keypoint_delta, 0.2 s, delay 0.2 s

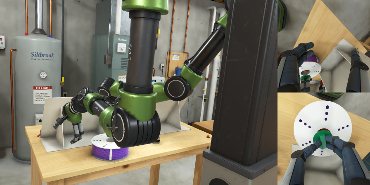R -106 403 1113, -6 100 -4, -57 -6 -82, 9, tips 0 -13 144, 12 11 146, -12 14 146. L -276 378 943, -20 94 27, -84 -30 44, 99, tips 0 82 142, 12 -34 147, -12 -34 147. Base. Camera 1379, 1 17 98, 100 -7 0

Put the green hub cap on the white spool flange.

R497503501497500487506501502t500515493i500487495m500489496 L501500500496498501503501497t500500500i500500500m500500500 B500500500
